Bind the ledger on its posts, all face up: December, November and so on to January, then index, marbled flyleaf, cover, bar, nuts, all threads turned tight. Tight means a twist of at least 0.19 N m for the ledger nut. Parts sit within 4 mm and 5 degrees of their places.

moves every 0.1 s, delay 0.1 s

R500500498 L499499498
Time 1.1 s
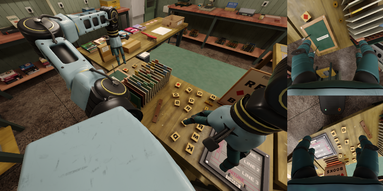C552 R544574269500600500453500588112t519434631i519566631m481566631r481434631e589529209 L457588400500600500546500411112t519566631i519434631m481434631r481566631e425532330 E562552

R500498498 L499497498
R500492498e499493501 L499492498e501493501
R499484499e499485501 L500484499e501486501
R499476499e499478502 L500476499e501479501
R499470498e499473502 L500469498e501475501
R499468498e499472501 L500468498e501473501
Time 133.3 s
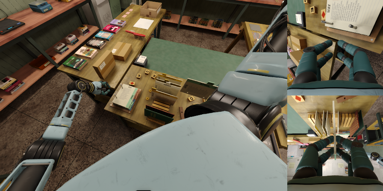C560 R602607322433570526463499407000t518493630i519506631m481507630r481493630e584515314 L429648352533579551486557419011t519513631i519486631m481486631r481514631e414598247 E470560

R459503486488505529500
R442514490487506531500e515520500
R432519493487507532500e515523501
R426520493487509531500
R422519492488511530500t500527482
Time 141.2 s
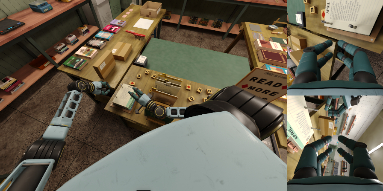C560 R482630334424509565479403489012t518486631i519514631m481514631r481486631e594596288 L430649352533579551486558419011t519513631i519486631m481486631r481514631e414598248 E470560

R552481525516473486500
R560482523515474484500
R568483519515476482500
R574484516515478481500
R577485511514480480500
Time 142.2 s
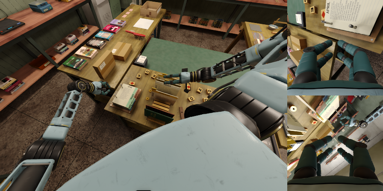C560 R537618348409539515461435435013t518485631i519514631m481514631r481486631e598527308 L429649352533579551486557419011t519513631i519486631m481486631r481514631e414598247 E470560

R577504503518488477500
R572514505520488477500
R559531508522489478500
R544546510524490480500
R526557513524492483500
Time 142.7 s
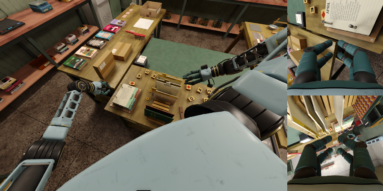C560 R568621350423562514459468415013t518485631i519514631m481514631r481486631e596521306 L429649352533579551486558419011t519513631i519486631m481486631r481514631e414598247 E470560

R511559513521494486500
R499549511515496490500
R493535507509498494500
R493519504
hold
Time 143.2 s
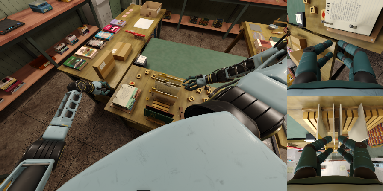C560 R573643355433570524464498407013t518485631i519514631m481514631r481486631e602536306 L429649352533579551486557419011t519513631i519486631m481486631r481514631e414598247 E470560

R498502499501500499500
hold
hold
hold
hold
hold
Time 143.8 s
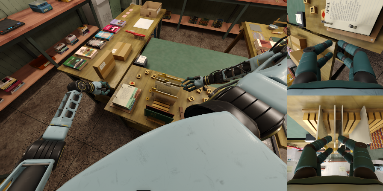C560 R573645356434571525464500407013t518485631i519514631m481514631r481486631e603538306 L429649352533579551486557419011t519513631i519486631m481486631r481514631e414598247 E470560

R499499498
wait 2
R495503500
R490508502
R484514505
R482517507500501500500
R482516507
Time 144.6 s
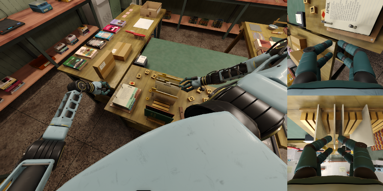C560 R569648357434571525464500407013t518485631i519514631m481514631r481486631e603541306 L429649352533579551486557419011t519513631i519486631m481486631r481514631e414598247 E470560

R485513505500501500500m500501501
R491508503
R495504500
R498500499500500500500
hold
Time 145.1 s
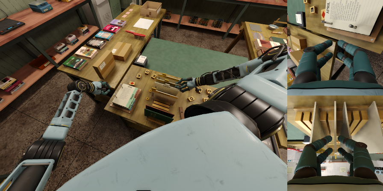C560 R564653359434571526463499407013t518485631i519514631m481515631r481486631e604548306 L429649352533579551486557419011t519513631i519486631m481486631r481514631e414598247 E470560

hold
R500499498
Rt500505500i500495500m500494500r500506500
hold
Rt500505500i500495500m500494500r500506500
Rt500505500i500495500m500494500r500506500
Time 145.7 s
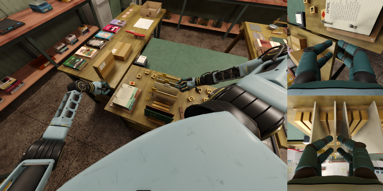C560 R564653359434571525464499407006t518489631i519511631m481511632r481489632e604548306 L429649352533579551486557419011t519513631i519486631m481486631r481514631e414598247 E470560

Rt500505500i500495500m500496500r500503500
Rt500505498i500491497m500490496r500510496
Rt500516490i500474484m500473483r500527483
Rt500525482i500461469m500461468r500540468
R498494499t500528480i500459464m500459464r500542463
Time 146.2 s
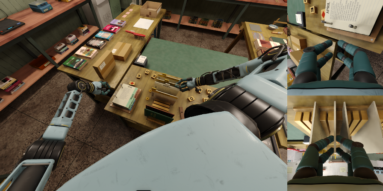C560 R565653359434571525464499407000t518492631i519508631m481508632r481492632e604548306 L429649352533579551486557419011t519513631i519486631m481486631r481514631e414598247 E470560

R494486500r500541464
R487472503t500526482i500461466
R480456506
R474441508e488450502
R470431509e483443500
